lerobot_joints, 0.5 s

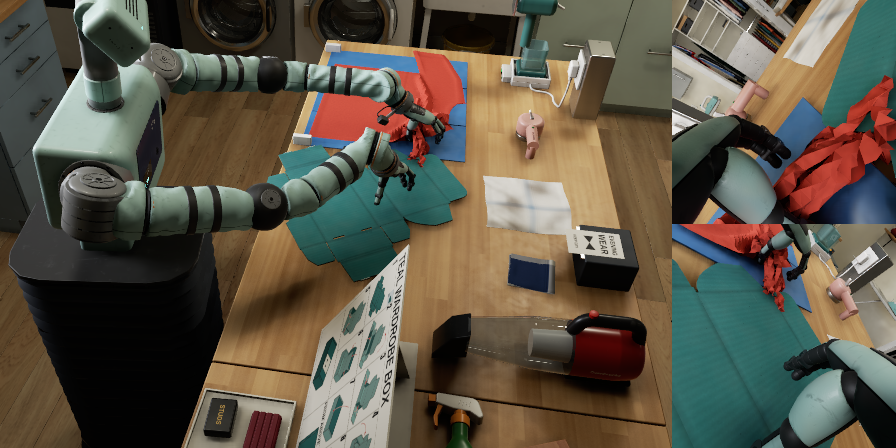R joints 82 -1 -45 38 70 -69 24, 603 137 951, -3 -2 -100, 73 68 -3, 81, tips 12 -10 103, 18 89 104, 3 89 106. L joints 60 47 -39 46 74 -48 9, 706 400 922, 17 10 -98, -98 13 -16, 57, tips 7 -1 103, 17 -71 105, 4 -71 105. Torso joints 276. Base. Camera 476 -1103 1966, 0 74 -67, 100 2 2
{"right_j1.pos": 82.0, "right_j2.pos": -1.4, "right_j3.pos": -45.1, "right_j4.pos": 37.8, "right_j5.pos": 70.1, "right_j6.pos": -69.2, "right_j7.pos": 24.0, "right_grip.pos": 100, "right_thumb_x.pos": 12.4, "right_thumb_y.pos": -10.2, "right_thumb_z.pos": 103.3, "right_index_x.pos": 17.8, "right_index_y.pos": 89.2, "right_index_z.pos": 104.2, "right_middle_x.pos": 3.0, "right_middle_y.pos": 89.3, "right_middle_z.pos": 105.7, "left_j1.pos": 60.0, "left_j2.pos": 47.3, "left_j3.pos": -39.4, "left_j4.pos": 46.2, "left_j5.pos": 73.5, "left_j6.pos": -47.9, "left_j7.pos": 8.7, "left_grip.pos": 71, "left_thumb_x.pos": 6.8, "left_thumb_y.pos": -1.1, "left_thumb_z.pos": 103.0, "left_index_x.pos": 17.4, "left_index_y.pos": -70.6, "left_index_z.pos": 105.2, "left_middle_x.pos": 3.5, "left_middle_y.pos": -70.8, "left_middle_z.pos": 105.0, "t1.pos": 275.7, "forward.pos": 0.0, "left.pos": 0.0, "turn_left.pos": 0.0}

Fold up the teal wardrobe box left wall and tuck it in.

{"right_j1.pos": 82.1, "right_j2.pos": -1.5, "right_j3.pos": -45.0, "right_j4.pos": 37.1, "right_j5.pos": 70.3, "right_j6.pos": -68.9, "right_j7.pos": 23.5, "right_grip.pos": 100, "right_thumb_x.pos": 12.2, "right_thumb_y.pos": -9.9, "right_thumb_z.pos": 103.7, "right_index_x.pos": 17.8, "right_index_y.pos": 89.0, "right_index_z.pos": 104.3, "right_middle_x.pos": 3.0, "right_middle_y.pos": 88.9, "right_middle_z.pos": 105.3, "left_j1.pos": 59.8, "left_j2.pos": 47.0, "left_j3.pos": -39.4, "left_j4.pos": 45.7, "left_j5.pos": 73.5, "left_j6.pos": -47.2, "left_j7.pos": 8.0, "left_grip.pos": 62, "left_thumb_x.pos": 15.2, "left_thumb_y.pos": -7.6, "left_thumb_z.pos": 104.6, "left_index_x.pos": 17.1, "left_index_y.pos": -70.5, "left_index_z.pos": 105.2, "left_middle_x.pos": 3.6, "left_middle_y.pos": -70.8, "left_middle_z.pos": 105.0, "t1.pos": 275.5, "forward.pos": 0.2, "left.pos": 0.0, "turn_left.pos": 0.0}
